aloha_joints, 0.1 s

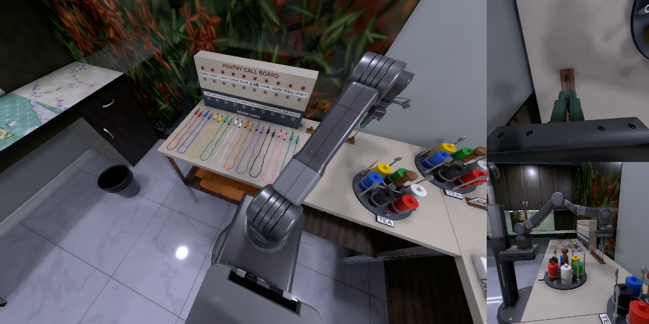R joints 21 65 37 0 78 68, 704 -313 129, 0 0 -100, -100 -2 0, 5. Torso joints 469. Base. Camera -100 25 699, 53 21 -82, 37 -93 0
[0.360, 1.133, 0.644, 0.000, 1.364, 1.195, 0.05, 0.469, 0.000, 0.000, 0.000]

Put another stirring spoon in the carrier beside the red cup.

[0.365, 1.080, 0.618, 0.000, 1.444, 1.190, 0.00, 0.469, 0.000, 0.000, 0.000]
